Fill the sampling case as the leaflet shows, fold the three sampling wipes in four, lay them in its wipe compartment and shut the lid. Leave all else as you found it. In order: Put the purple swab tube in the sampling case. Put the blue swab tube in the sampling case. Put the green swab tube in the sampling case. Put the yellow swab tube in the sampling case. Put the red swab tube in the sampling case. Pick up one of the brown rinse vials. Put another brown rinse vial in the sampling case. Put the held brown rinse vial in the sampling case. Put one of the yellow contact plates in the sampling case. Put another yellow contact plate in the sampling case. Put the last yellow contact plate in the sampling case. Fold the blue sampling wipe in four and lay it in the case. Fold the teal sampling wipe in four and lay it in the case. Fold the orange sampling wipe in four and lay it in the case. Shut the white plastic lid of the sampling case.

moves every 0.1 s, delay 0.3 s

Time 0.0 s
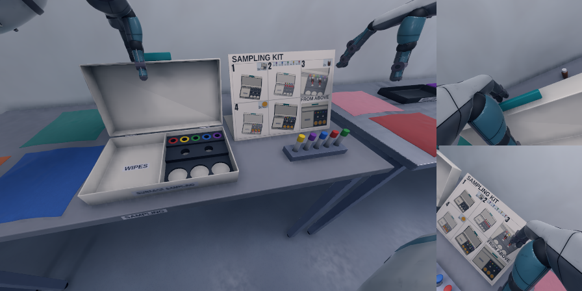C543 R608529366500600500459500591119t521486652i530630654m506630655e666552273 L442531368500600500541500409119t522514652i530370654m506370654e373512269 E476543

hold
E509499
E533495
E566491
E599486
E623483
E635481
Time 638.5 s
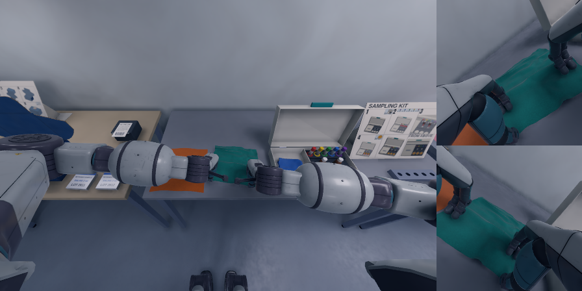C550 R539662333500600499514501599041t521527653i530588654m506589654e646591275 L492663340500600499482499402041t521473653i530412654m506411654e373582308 E500550

hold
hold
R500502500
hold
Ri500502500
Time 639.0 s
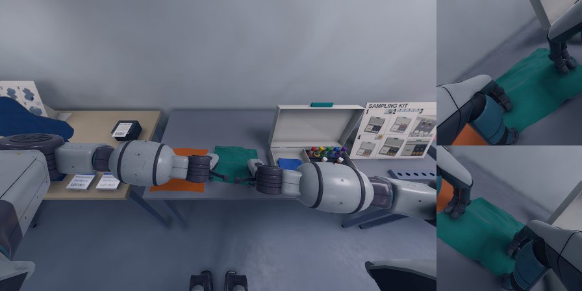C550 R539662333500600499514501599041t521527653i530588654m506588654e646591275 L492663340499600499482499402041t521473653i530412655m506411654e374582308 E500550

Li501499501
hold
hold
R500503500
L500503500500500500500
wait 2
R500502500i500502501 L500502500
hold
R500503500 Li500498500
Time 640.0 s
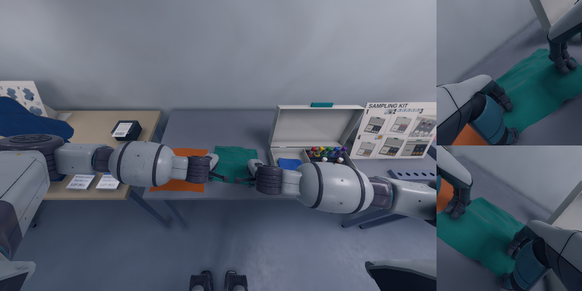C550 R539662333500600500514501599041t521527653i530588655m506588654e646591275 L492663340500600499482499402041t521473653i530412655m506411654e373582308 E500550

L499503500
hold
hold
hold
Li499499500
R500503500500500499500i501503500
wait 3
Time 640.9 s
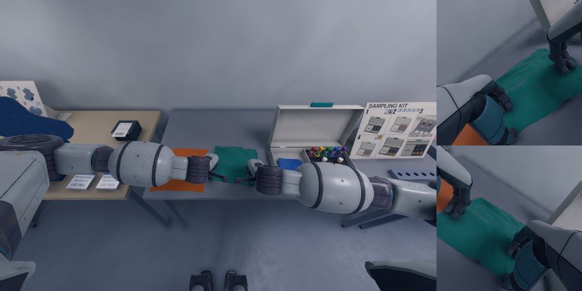C550 R539662333500600500514500599041t521527653i530588655m506588654e645591275 L492663340500600499482499402041t521473653i530411655m506411654e373582308 E500550

Ri500501500
R501502500
R501502500500500500500
Ri500500501
Li500499500
Ri500499500
hold
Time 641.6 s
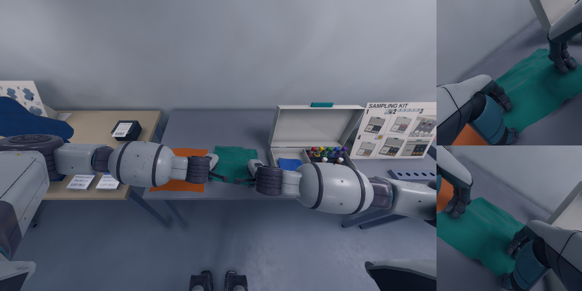C550 R539662333500600500514500599041t522527653i530590655m506588654e646591275 L492663340500600499482499402041t521473653i529411654m506411654e373582308 E500550

Ri499499500
Li501500501
R500503500i499499500 L500503500500500500500
R500503500500500500500
hold
L500503500
hold
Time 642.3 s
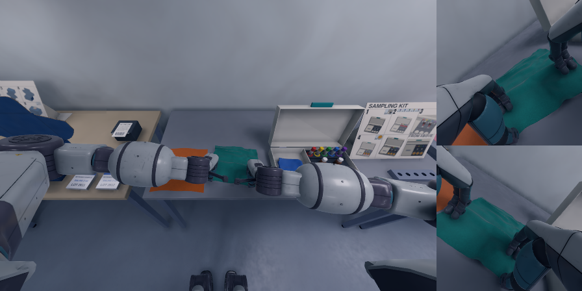C550 R539662333500600500514500599041t521527653i529589655m506588654e646591275 L492663340500600500482500402041t521473653i530412655m506411654e373582308 E500550

Li500499500
L500502500
hold
Rt500499500i501499499
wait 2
Ri500501500
Rt500503500i500499501m500497500 Lt500497500i500504500m500503500
Rt500504500i500497501m500495500 Lt500496500i500505500m500505500
Lt500496500i500505500
Rt500504500i500495500m500495500 L500503500t500496500i500505500m500505500
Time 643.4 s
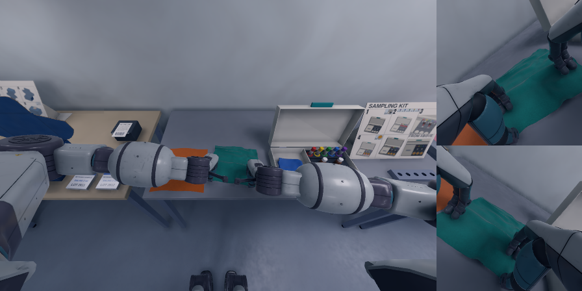C550 R539663333500600500514500599040t521528653i530588654m506588654e646591275 L492663340500600500482500402040t521473653i530412655m506411654e373582308 E500550

Rt500504500i500494500m500495500 Lt500497500i500505500m500505500
Rt500504500i500494500m500495500 Lt500497500i500505500
Rt500504500i500494500m500495500 Lt500496500i500505500m500505500
Rt500504500i500493499m500495500 Lt500496500i500505500m500505500
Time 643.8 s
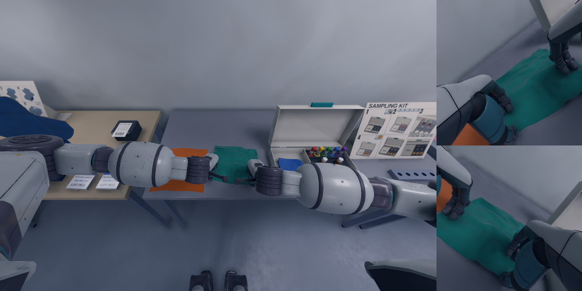C550 R539662333500600500514500599031t521531653i530584655m506582654e646591275 L492663340500600500482500402029t521468653i530418655m506418654e373582308 E500550

Rt500504500i500493499m500495500 Lt500496500i500505500
Rt500505500i500493500m500495500 L500502500t500496500i500505500m500505500
Rt500505500m500495500 Lt500495500i500505500m500505500
R501502501t500505500i500495500m500495500 L500502501t500495500i500505500m500505500
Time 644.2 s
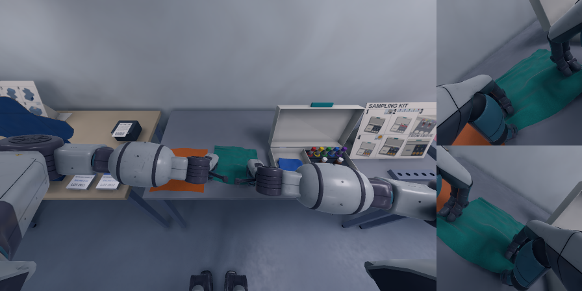C550 R539662333500600500514500599021t521535653i530577654m506575654e646591275 L492663340500600500482500402020t521465653i530424655m506424654e373582308 E500550

Rt500506500i500494500m500495500 Lt500495500i500505500m500505500
Rt500506500i500494500m500495500 Lt500495500i500505500m500505500
Rt500507500i500494500m500495500 Lt500494500i500505500m500505500
R500503501t500508499i500493499m500495500 L499503501t500494500i500505500m500505500
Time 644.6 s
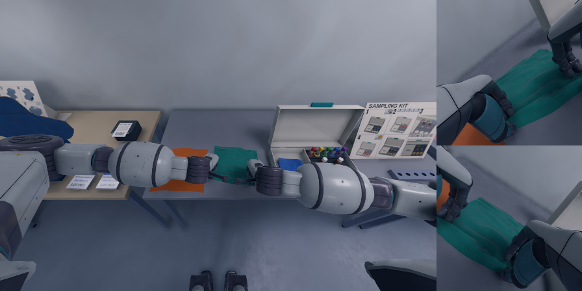C550 R539662332500600500514500599011t522539654i530571655m506569655e646591275 L492663340500600499482499402010t521460653i530430655m506429654e373582308 E500550

Rt500508499i500493499m500495500 Lt500494500i500506500m500505500
Rt500508499m500495500 Lt500493499i500505499m500505500
L500503501t500492499i500504499m500504500
Rt500504499i499498499m500499499 Lt500491499
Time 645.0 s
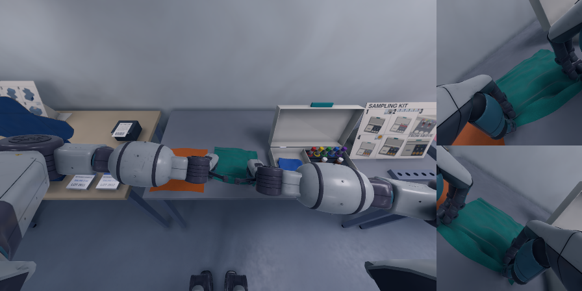C550 R539662333500600500514500599000t521545654i530564655m506564655e646591275 L492663340500600499482499402000t522456654i530436655m506435655e373582308 E500550

R501503501t501514496i499491497m501495498 Lt500495499i500501500
Rt502525491i498484494m501492496 L499502502t501484495i499509497m501505498
R501502501t504533486i498478490m501489494 Lt503474490i499516493m501509495
Lt504466486i498522490m501511494
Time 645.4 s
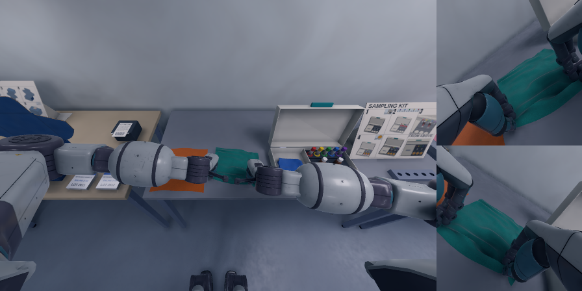C550 R539662333500600500514500599000t521546654i530563655m506562655e646591275 L492663340500600499482499402000t521454655i530437655m506438655e373582308 E500550

L500502500t503470487i498519491
R501503500 L500502500
hold
L500503500
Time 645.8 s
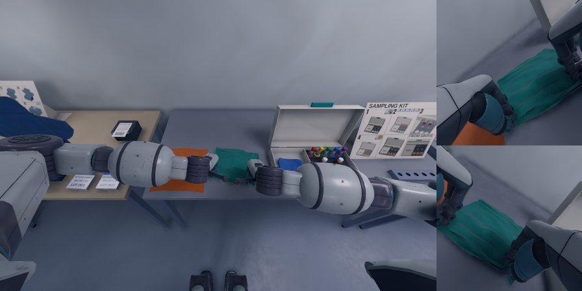C550 R539662333500600500514500599000t521547654i531561654m505560654e646591275 L492663340500600499482499402000t521450653i531441654m506439655e373582307 E500550

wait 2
R500501500 L500501501
R500499501 L500499501
R501495501 L500496501
R501491501 L500492501
R501489501 L500488500501499500500
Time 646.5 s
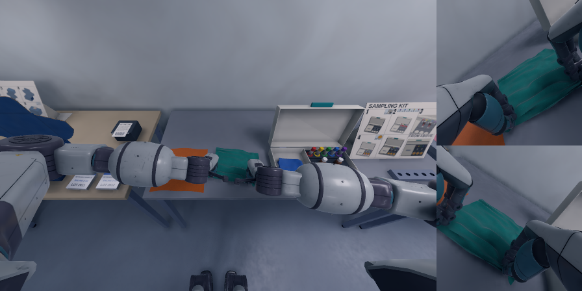C550 R539662332500600500514500599000t521547654i532561654m505560654e646591275 L492663340500600499482499402000t521450653i531440654m506439655e373582308 E500550

R500487500 L500486500
R500488500 L500488500
R501490501 L500491501
R501494501 L500494501e500494503
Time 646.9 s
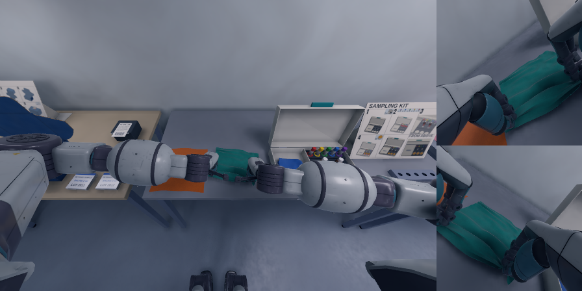C550 R539658333500600500514500599000t521547654i532560654m505560654e646589275 L492658340500600500483500402000t521450653i531440654m506439655e373581308 E500550

R501496501 L500496501
R500498500500500499500 L500498500
hold
hold
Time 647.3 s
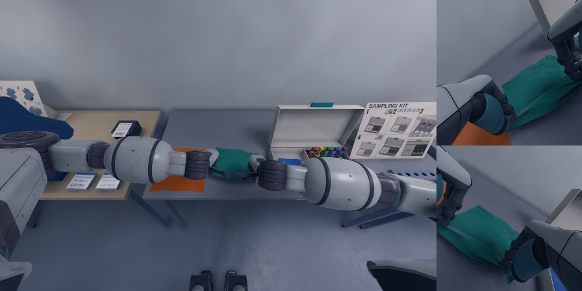C550 R539654333500600500514500599000t521547654i532560654m505560654e647588276 L492654340500600500483500402000t521450653i531440654m506439655e373579309 E500550

hold
R501498500 L500498500
R501494501499499500500 L500494500499499500500
R501489502498499500500 L500488500498499500500
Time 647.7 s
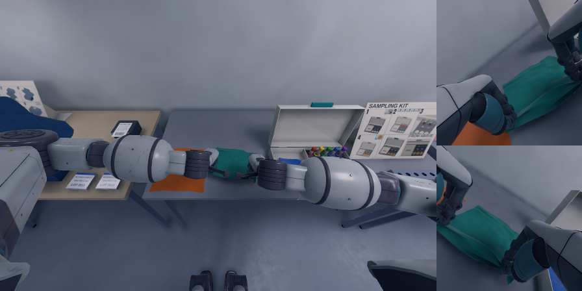C550 R539654333501600500514500599000t521547654i532560654m505560654e646588276 L492654340500600500483500402000t521450653i531440654m506439655e373579309 E500550

R501484502498498500500e504488504 L501483500498499500500
R501478503497497501500e505484504 L501477500498498501500
R502474504497497501500e505483504 L501473500497498501500
R502472503497497500500 L502471499496498501500
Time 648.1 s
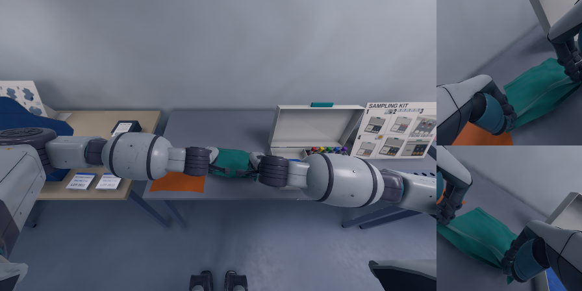C550 R539649334501600499512501599000t521547654i532560654m505560654e647585277 L492649340500600498484498401000t521450653i531440654m506439655e372576309 E500550

R502472503496497500500 L501471499496498501500e503482508
R502471503496497500500 L501471498496498500500e503481508
R502471501496497500500 L502471497496498500500e503483507
R502472498496497500500 L502472494496498501500e504486507
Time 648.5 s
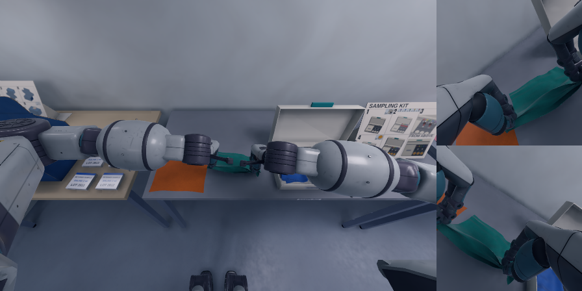C550 R540637335500600494508506600000t521548654i532560654m505560654e649578279 L492637339499600494487494401000t521450653i531440654m506439655e373570313 E500550

R503471497496497500500 L502470493496498501500e504484507
R503472495495498500500 L501473491496498501500e504485507
R502473494495498500500 L501474490496498501500
R502473492496498500500 L502473489496498501500
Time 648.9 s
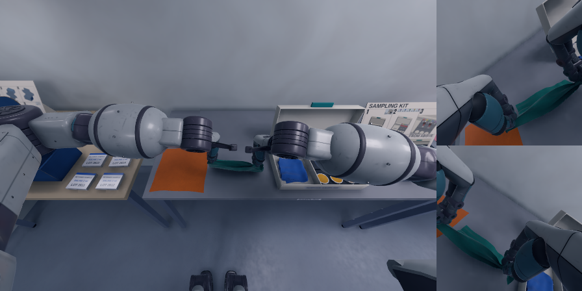C550 R541624334500599488503512599000t521548654i532560654m505560654e651571280 L493624337499599488490488401000t521450653i531440654m506439655e375563316 E500550

R502473491496498500500 L502474488495498501500
R502474490495498500500 L502474488495498500500
R502474491495498500500 L502475488496498500500e504484505
R501478492496498500500 L501479489496499501500
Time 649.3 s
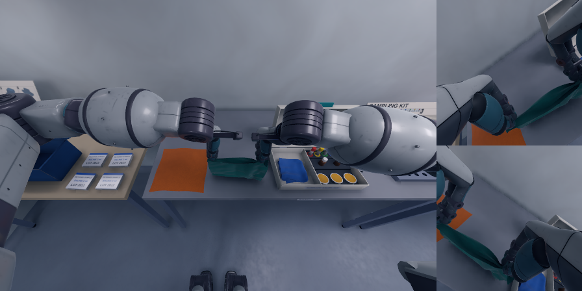C550 R542612330500598483500517598000t521548654i532560654m505560654e652565281 L494612332499598482494482402000t521450653i531440654m506439655e377557318 E500550

R502482493497498500500 L501482491497499501500
R501488495497499500500 L501489494497499501500
R501492498 L501492497
R500497500 L500496499
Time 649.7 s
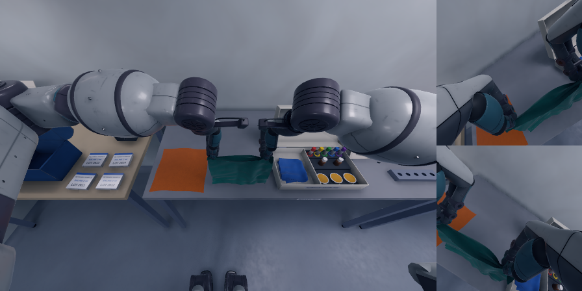C550 R542602327500597477497523597000t521548654i532560654m505560654e653561281 L495603327499597477496477403000t521450653i531440654m506439655e378552320 E500550

hold
R500500500
hold
hold
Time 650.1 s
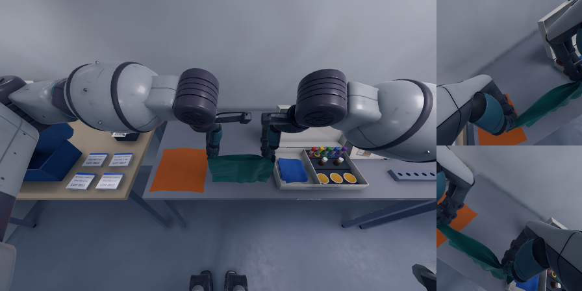C550 R542600326500597476497524597000t521548654i532560654m505560654e653560282 L495601326499597476496476403000t521450653i531440654m506439655e379551321 E500550

hold
hold
hold
hold
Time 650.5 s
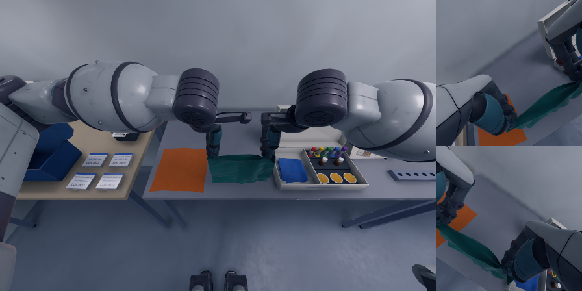C550 R542600326500597476497524597000t521548654i532560654m505560654e653560282 L495601326499597476496476403000t521450653i531440654m506439655e379551321 E500550

hold
hold
hold
hold
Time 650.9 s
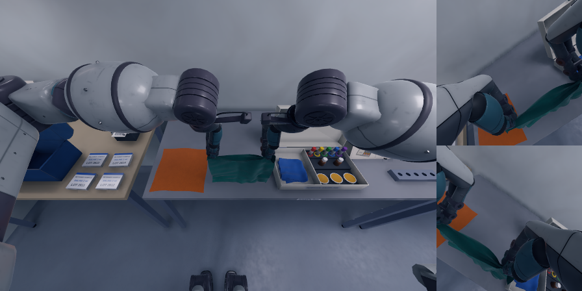C550 R542600326500597476497524597000t521548654i532560654m505560654e653560282 L495601326499597476496476403000t521450653i531440654m506439655e379551321 E500550

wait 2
R500502501 L499502501
R500504502 L499505502
R500508503501499499500 L499509503501500500500
R500512505 L499512505
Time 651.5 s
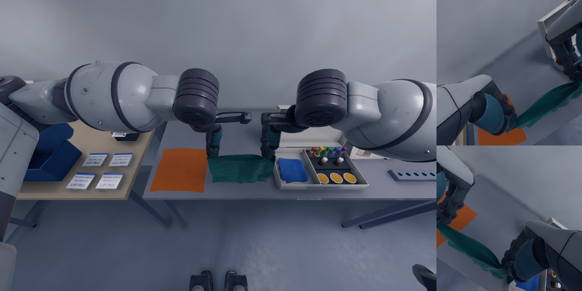C550 R542600326500597476497524597000t521548654i532560654m505560654e653560282 L495601326499597476496476403000t521450653i531440654m506439655e379551321 E500550

R499516506501500500500e500504499 L499515507501500500500
R499517508502500500500 L499517508502500500500
R500517509 L499518509
R500517510502500500500 L499517510503500499500
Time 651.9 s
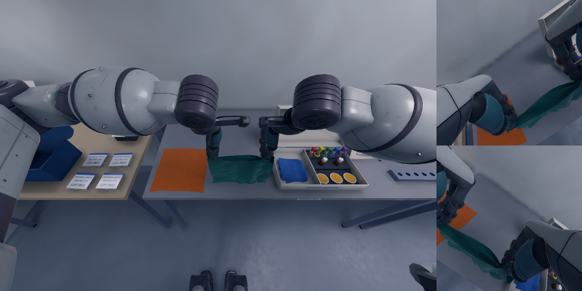C550 R542605328501597477497523597000t521548654i532560654m505560654e652562282 L494605328499597477497477403000t521450653i531440654m506439655e378554320 E500550

R500516512503500501500 L499516512503500499500
R500515513503500501500 L499515513503500500500e499505498
R500514514503500500500 L500514515503500500500e499503499
R500513516504500500500 L500513516503500500500
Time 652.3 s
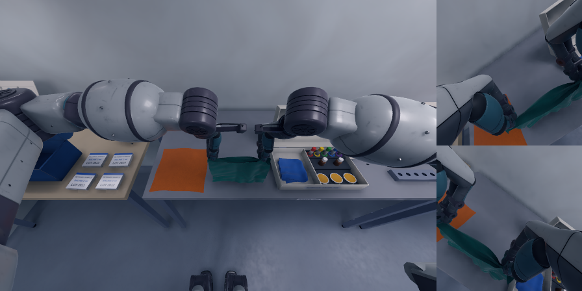C550 R542612332501598479497521598000t521548654i532560654m505560654e652565281 L494612332499598480496480402000t521450653i531440654m506439655e377558319 E500550

R500512516 L499513516503500500500
R500513515503500500500 L499512515503500499500
R500513515504500500500 L500512515503500499500
R500513515 L500513515503500500500
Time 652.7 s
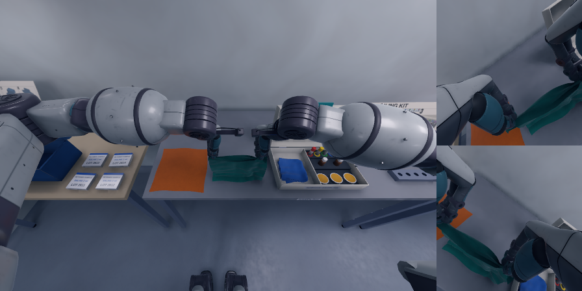C550 R542618338501599483496517599000t521548654i532560654m505560654e651568282 L494619338499599483496483401000t521450653i531440654m506439655e377560318 E500550

R500512515503500501500 L500513516504500500500
R500513515504499501500 L499513516504499500500
R500513515504500500500e498503501 L499513515503499500500e500503499
R500512515503500500500 L500513515503500500500e500503500
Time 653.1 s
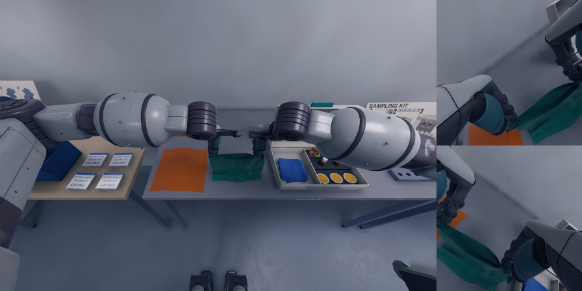C550 R542624345501599487497513599000t521548654i532560654m505560654e650571282 L494624345499599487496487401000t521449653i531440654m506439655e378563318 E500550

R500512516503500500500 L500512515503500499500e500504499
R500513515503500501500 L499514515503500500500
R500512515503500501500 L499512516504500500500
R500513515503500500500 L500512515
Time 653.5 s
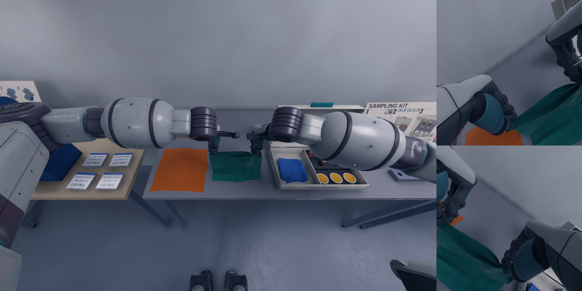C550 R542629352501600491496509600000t521548654i532560654m505560654e648574283 L494630352499600492497492400000t521450653i531440654m506439655e378566318 E500550

R500514515503500500500 L500513514503500499500
R500512515504500500500 L499513515503500500500
R500511513503500500500 L499512513503500500500
R500510510503500501500 L500509511
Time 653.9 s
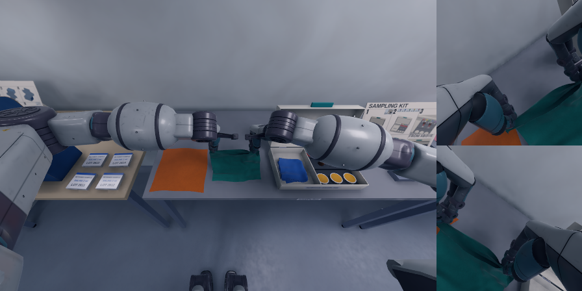C550 R542635359501600495496505600000t521548654i532560654m505560654e646577284 L494635359500600495497495400000t521449653i531440654m506439655e379568317 E500550

R500507507 L500507508502500500500
R500504504501500500500 L500504504
R500501502 L500502502
hold
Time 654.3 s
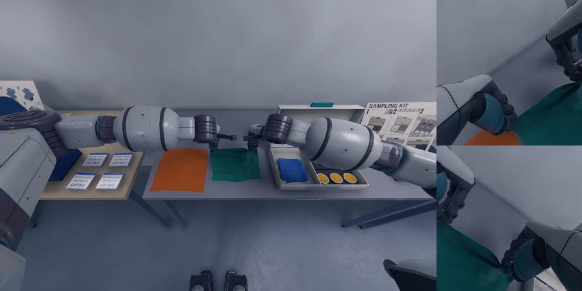C550 R542640364500600499496501600000t521548654i532560654m505560654e645579284 L494640365500600499497499400000t521449653i531440654m506439655e380571317 E500550

L500500500
hold
hold
hold
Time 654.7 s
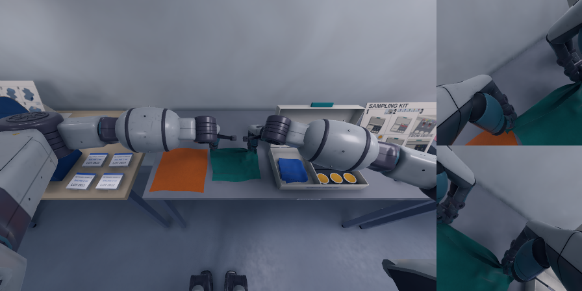C550 R542640365500600500496500600000t521548654i532560654m505560654e645579285 L494641365500600500497500400000t521449653i531440654m506439655e380571317 E500550

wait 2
R500500498 L500500498
R500499496 L500499495e498497500
R501499492 L500499491e498497500
R501498487 L501498487501501499500
R502500483 L502500483
R502501481e508496491 L502501481500500500500
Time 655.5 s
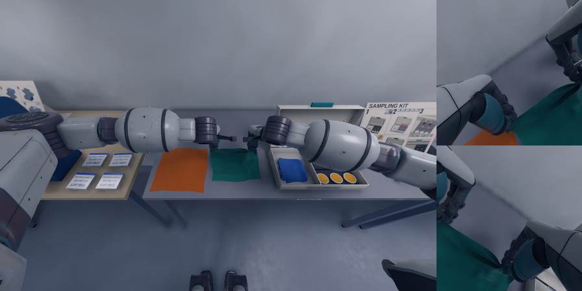C550 R542640364500600500496500600000t521548654i532560654m505560654e646579284 L494640364500600500497500400000t521449653i531440654m506439655e379570317 E500550

R503503481500500500500 L502503480
R502504482 L502505481
R502507481 L501507481e501505500
R502507481 L501507481e501504500
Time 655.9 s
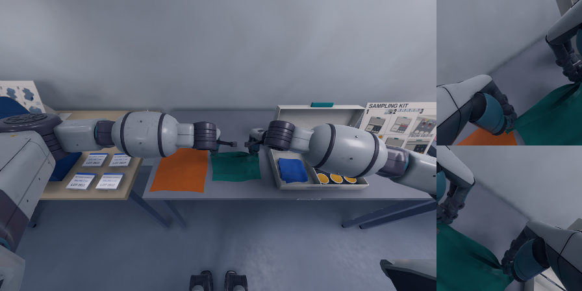C550 R543640357500600500496500600000t521548654i532560654m505560654e649578280 L495640357501600501496501400000t521449653i531440654m506439655e379572316 E500550

R502509482 L502508482
R502510484 L503509483
R503512485 L502513483
R503513485 L502513485
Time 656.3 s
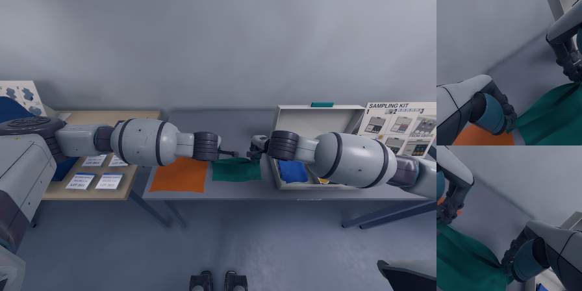C550 R543643348500600500496500600000t521548654i532560654m505560654e651579275 L496643348501600501496501400000t521449653i531440654m506439655e379575315 E500550

R502514487 L502514487
R502515488 L502515488e504508499
R502516489 L502517488
R502517491500500501500 L502517490
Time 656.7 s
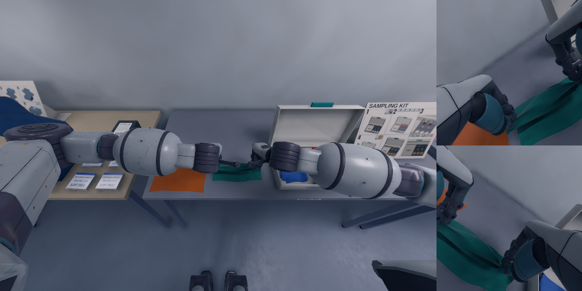C550 R544648342500600500496500600000t521548654i532560654m505560654e652581271 L497648341501600500496501400000t521449653i531440654m506439655e380580314 E500550

R502517494e501502496 L501516494
R502513497 L501514496
R501510498 L500511498
R500506499 L500506499
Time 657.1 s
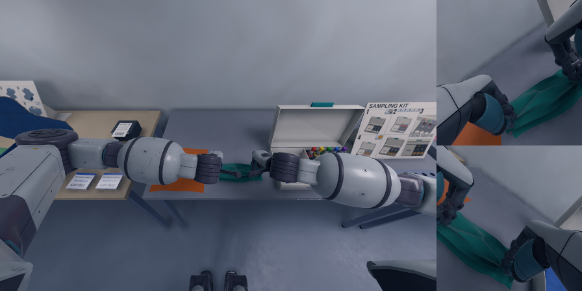C550 R545655337500600500496500600000t521548654i532560654m505560654e653583268 L498655337501600500496500400000t521449653i531440654m506439655e381584313 E500550

L500502500
L500501500
hold
hold
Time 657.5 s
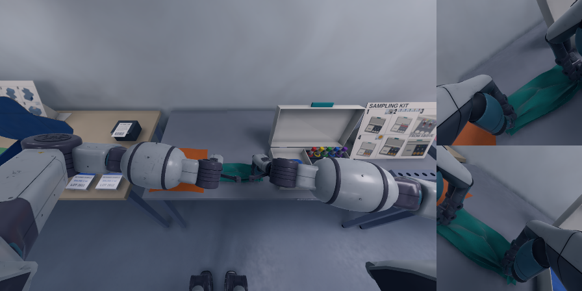C550 R545659337500600500496500600000t521548654i532560654m505560654e653583268 L498659336501600500496500400000t521449653i531440654m506439655e382586312 E500550

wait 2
R500502500 L500502500
R500504500 L500503500
R500504500 L500504500
R500503500 L500504500500500501500
Le502498502
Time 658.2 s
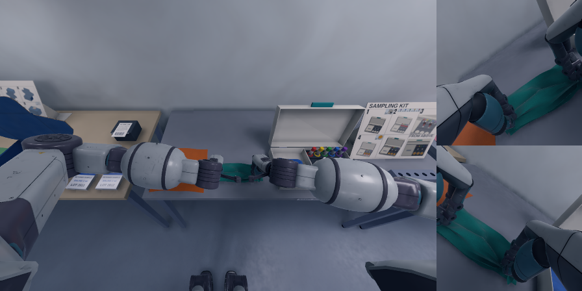C550 R545660337500600500496500600000t521548654i532560654m505560654e653584268 L498660336501600500496500400000t521449653i531440654m506439655e382587312 E500550

hold
hold
R500501500500500499500
R500500500
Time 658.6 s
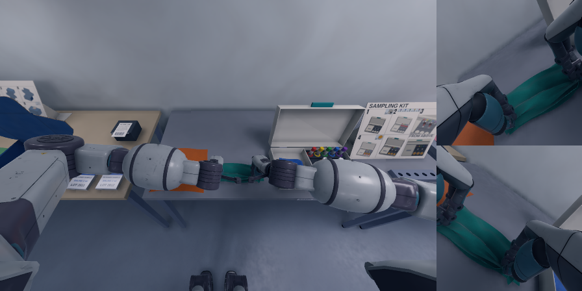C550 R545661337500600500496500600000t521548654i532560654m505560654e653584268 L498661336500600500496500400000t521449653i531440654m506439655e382586312 E500550

hold
Rt504531487 Li497518491
R500500501t503521491i498490495m501498497 L500500501t503481492i498510496m501503497
R500500502t501502497i498508500m500511500 L500500502t501501498i500494500m500489500
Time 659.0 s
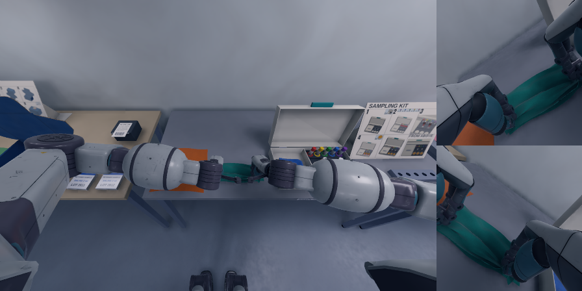C550 R545661337501600500496500600000t521548654i532560654m505560654e652584268 L498661336500600500496500400000t521449653i531440654m506439655e382586312 E500550

R500500503t500488500i499518501m501514500 L500500502t500515500i500482501m500488498
Rt500484501i499520501m500520501 L500500502t501517501i500481501m500481501
R500500501t500484502i499517500m500514501 Li499484500m500487501
Rt500493501i499507500m500508501 L500500501t500506500
Rt500499500
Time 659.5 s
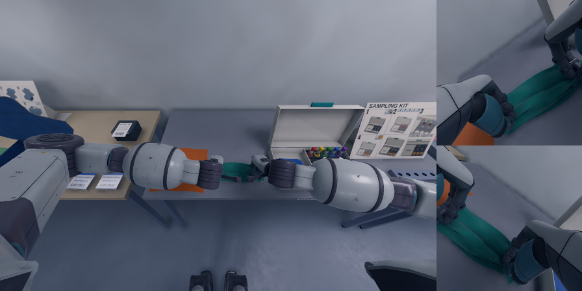C550 R545661337501600500496500600006t521544652i530571654m506571654e652585269 L498661336500600500496500400005t521455652i531430655m506430653e382586313 E500550

Ri500499500
hold
Rm500499500
hold
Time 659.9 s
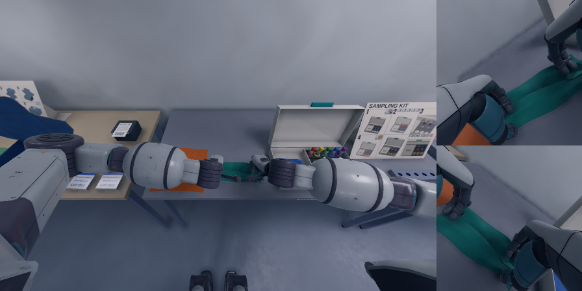C550 R545661338501600500496500600027t521534653i530582655m506581655e652585269 L498661337500600500496500400026t521465653i530419654m506419655e382586313 E500550

hold
R500496500 L500496500
R500491500 L500491500
R500482500500499501500 L500482500500501500500
R500476499500497501500 L500476501499503500500t500502500i500498500m500498499e495484504
R499476498500492500500 L502475504499508500500t500506500i500494500m500494499e493478504
R497480498500487500500t500499500i500501500m500502500 L504479506500513500500t500509500i500491500m500491500e490478503
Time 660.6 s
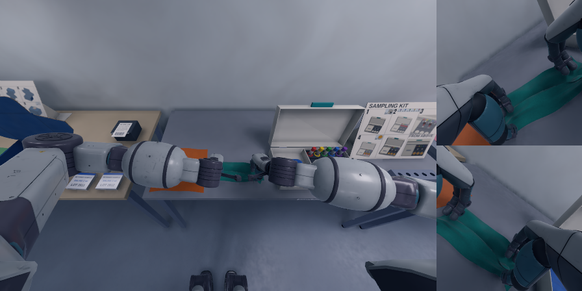C550 R545657338500600500496500600027t521534653i530582655m506581655e653583268 L498657337500600500495500400026t521465653i530419654m506419655e382585313 E500550

R495486498500485500500t500495500i500505500m500505500 L505485507500515500500e489481501
R495492498500484500500t500492500i500508500m500509500 L505491507500516500500e490483500
R495494498499483501500t500492500i500507500 L505494508500517499500
R496496497499483501500 L505497508499517499500
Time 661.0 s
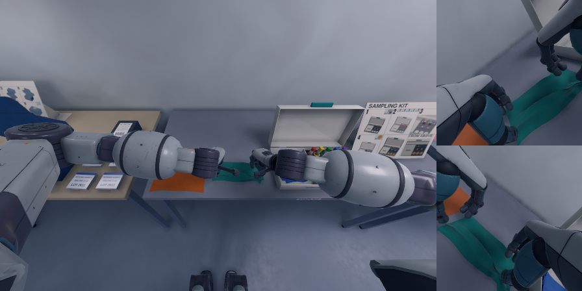C550 R544648337500600501479499598029t521533653i530583655m506583655e656576267 L499648339499600500479500402042t521473653i530411654m506411654e378576315 E500550

R496497498500483500500 L505498507499517499500
R495498498500483500500 L505498508500517499500
R495498498500484501500 L505498508500517499500e495485501
R495498498499484501500 L506498508500516499500e498483503
